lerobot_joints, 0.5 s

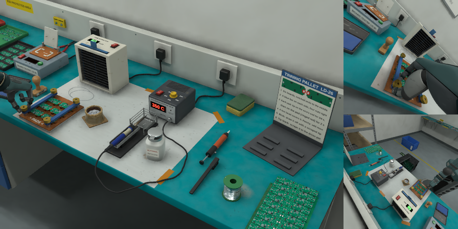R joints -40 29 133 -20 0, 400 300 48, 0 0 -100, 77 63 0, 10, tips 15 29 124, 16 63 125, 7 45 63. Torso joints 574. Base. Camera 832 -947 917, 6 80 -60, 100 -7 0
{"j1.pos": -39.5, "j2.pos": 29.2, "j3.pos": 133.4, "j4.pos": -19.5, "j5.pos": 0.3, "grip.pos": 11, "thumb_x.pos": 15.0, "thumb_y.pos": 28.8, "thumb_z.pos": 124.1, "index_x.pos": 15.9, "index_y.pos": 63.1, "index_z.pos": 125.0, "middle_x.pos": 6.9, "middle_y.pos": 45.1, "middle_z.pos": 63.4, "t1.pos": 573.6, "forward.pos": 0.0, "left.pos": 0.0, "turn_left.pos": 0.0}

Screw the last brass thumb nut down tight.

{"j1.pos": -39.5, "j2.pos": 29.2, "j3.pos": 133.4, "j4.pos": -19.5, "j5.pos": 0.3, "grip.pos": 18, "thumb_x.pos": 10.0, "thumb_y.pos": 24.4, "thumb_z.pos": 124.1, "index_x.pos": 21.0, "index_y.pos": 67.7, "index_z.pos": 124.9, "middle_x.pos": 6.9, "middle_y.pos": 44.2, "middle_z.pos": 66.3, "t1.pos": 573.6, "forward.pos": 0.0, "left.pos": 0.0, "turn_left.pos": 0.0}
